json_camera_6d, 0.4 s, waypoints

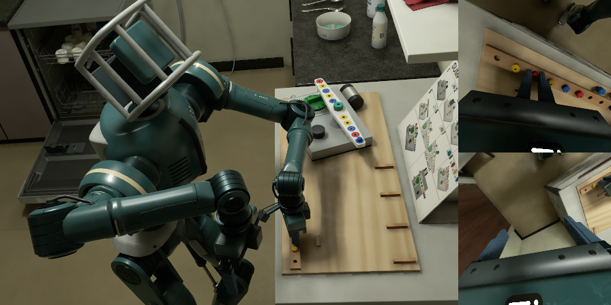R 27 222 1102, 13 74 66, 36 -66 66, 110. L 179 232 1522, 13 74 66, -16 -64 75, 13. Base. Camera 1236, -13 -74 -66
{"right": {"position": [0.027, 0.222, 1.102], "rotation": [-0.923, -0.155, 0.351, 0.362, -0.657, 0.662], "gripper": 0.110}, "left": {"position": [0.179, 0.232, 1.522], "rotation": [-0.979, 0.203, -0.035, -0.160, -0.642, 0.750], "gripper": 0.013}, "base": [0.000, 0.000, 0.000]}

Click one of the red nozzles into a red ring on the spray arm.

{"right": {"position": [0.027, 0.222, 1.102], "rotation": [-0.923, -0.155, 0.351, 0.362, -0.657, 0.662], "gripper": 0.110}, "left": {"position": [0.182, 0.212, 1.514], "rotation": [-0.979, 0.203, -0.034, -0.159, -0.642, 0.750], "gripper": 0.000}, "base": [0.000, 0.000, 0.000]}
